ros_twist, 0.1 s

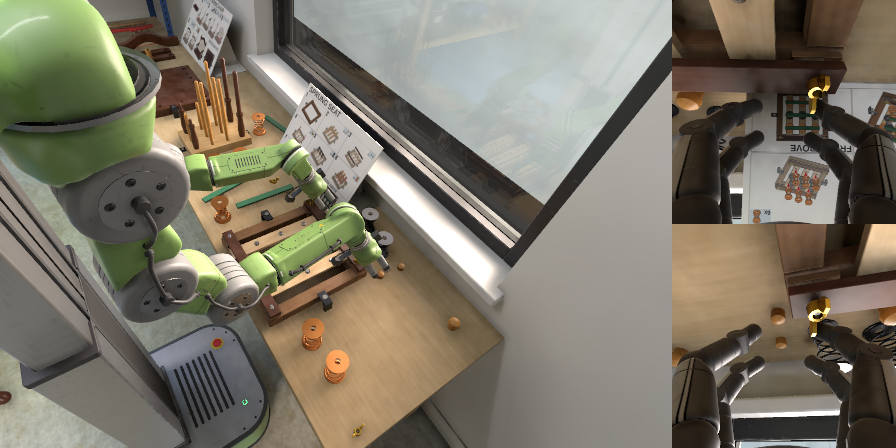R 586 -155 80, 49 -7 -87, 15 99 0, 47, tips 19 -29 146, 18 34 147, -18 29 146, -18 -29 147. L 591 121 80, 49 0 -87, 1 100 1, 45, tips 19 33 147, 18 -28 146, -18 -29 147, -18 29 146. Base. Camera 94 -546 911, 43 51 -75, 83 -55 9

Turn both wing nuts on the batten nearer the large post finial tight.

right_twist: {linear: {x: -0.092, y: -0.043, z: 0.000}, angular: {x: 0.00, y: 0.00, z: 0.00}}
right_gripper: {position: 0.044}
right_thumb: {thumb_x: 0.000, thumb_y: 0.000, thumb_z: 0.000}
right_index: {index_x: 0.000, index_y: -0.010, index_z: 0.005}
right_middle: {middle_x: 0.000, middle_y: 0.000, middle_z: 0.000}
right_ring: {ring_x: 0.000, ring_y: 0.000, ring_z: 0.000}
left_twist: {linear: {x: -0.084, y: -0.061, z: 0.006}, angular: {x: 0.00, y: 0.00, z: 0.00}}
left_gripper: {position: 0.044}
left_thumb: {thumb_x: -0.002, thumb_y: -0.013, thumb_z: 0.005}
left_index: {index_x: 0.000, index_y: 0.000, index_z: 0.000}
left_middle: {middle_x: 0.000, middle_y: 0.000, middle_z: 0.000}
left_ring: {ring_x: 0.000, ring_y: 0.000, ring_z: 0.000}
cmd_vel: {linear: {x: 0.000, y: 0.000}, angular: {z: 0.00}}
